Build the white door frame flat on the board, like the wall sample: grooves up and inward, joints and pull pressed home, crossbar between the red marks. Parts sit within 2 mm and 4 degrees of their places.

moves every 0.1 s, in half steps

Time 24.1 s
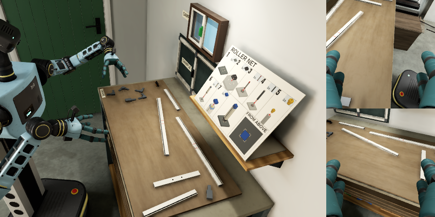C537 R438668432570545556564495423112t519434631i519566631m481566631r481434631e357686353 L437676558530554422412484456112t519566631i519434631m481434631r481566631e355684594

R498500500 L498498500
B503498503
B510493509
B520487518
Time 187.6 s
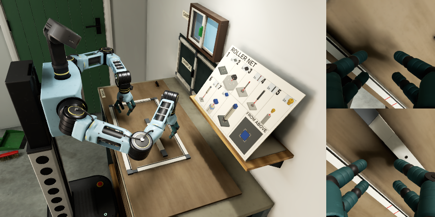C537 R514718487498600500405499531038t519473631i519527631m481527631r481473631e483674419 L454717524500600501595500469036t518526631i519474631m481474631r481526631e421665592

R521514673503398497500 L469514325496400499500
R518524658503408497500 L472524340496408499500
R513524624503426497500 L477526372496428499500
R511518590503448497500 L482520408498448500500
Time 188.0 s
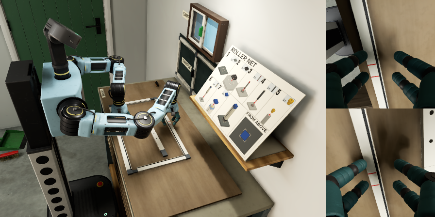C537 R517720513498600499402498481037t519473631i519527631m481527631r481473631e482671445 L450720499500600501598499519036t518526631i519474631m481474631r481526631e436669573

R505510552501470496500 L487512446498470500500
hold
L498500489498494500500
R500500502502498498500 L499500496
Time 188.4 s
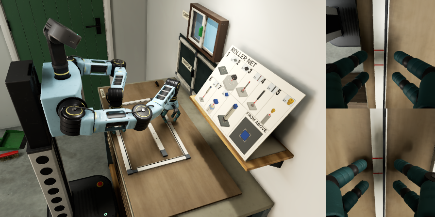C537 R518722519499600499405499468037t519473631i519527631m481527631r481473631e480669453 L449722492500600501595499532036t518526631i519474631m481474631r481526631e439671567

hold
hold
hold
hold
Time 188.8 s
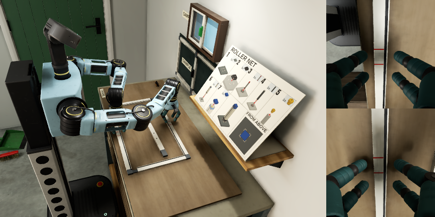C537 R518722519500600500405500468037t519473631i519527631m481527631r481473631e480669453 L449722492500600500595500532036t518526631i519474631m481474631r481526631e439671567

R497514497 L498514502
R497528495 L497528503
R497540495 L499540504
R499542496 L498542502
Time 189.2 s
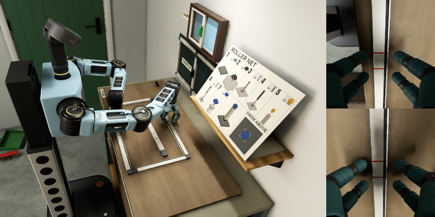C537 R518726519499600500405499468037t519473631i519527631m481527631r481473631e480671452 L449726493500600500595500532036t518526631i519474631m481474631r481526631e438672568

R498534498 L500536502
R498526498 L498528500
R498516498
L498508500
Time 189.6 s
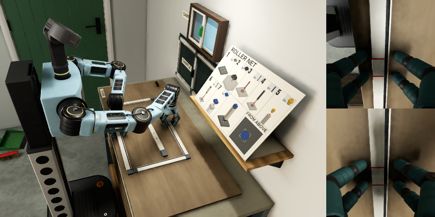C537 R519730519500600500405500468037t519473631i519527631m481527631r481473631e480673453 L449730493500600500595500532036t518526631i519474631m481474631r481526631e438674568

hold
hold
R496502499t500506500i500495500m500495500r500506500 Lt500494500i500506500m500506500r500494500
R496500501t500512500i500489500m500489500r500512500 L500502498t500496499i500504499m500504499r500496499
Rt500505500i500497500m500497500r500503500 Lt500491497i500513496m500514496r500487496
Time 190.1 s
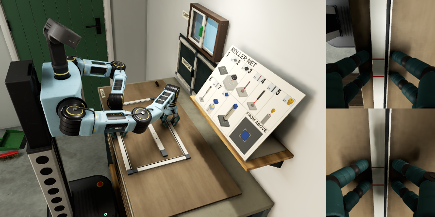C537 R519730519500600500405500468029t519477631i519523631m481523631r481478631e479673453 L449730493500600500595500532030t518523631i519477631m481477631r481523631e438675568

Rt500507498i500489497m500489497r500511497 Lt500486495i500522492m500522492r500478492
Rt500512495i500481493m500481493r500519492 Lt500485495i500522491m500523491r500477491
Rt500516494i500476490m500476490r500524490 Lt500488496i500519493
Ri500478491m500479491 Lr500480492
Rt500514495i500479491
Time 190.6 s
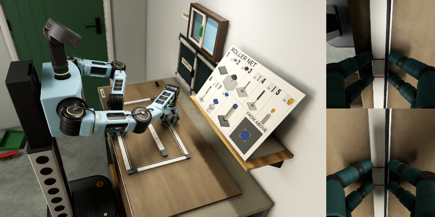C537 R518730519500600500405500468019t519482630i519518630m481518630r481482630e479673453 L449730493500600500595500532019t518518629i519482629m481482629r481518629e438675568

hold
R489500495 L498500500
R481502494 L498502500
R475502492
R474502490
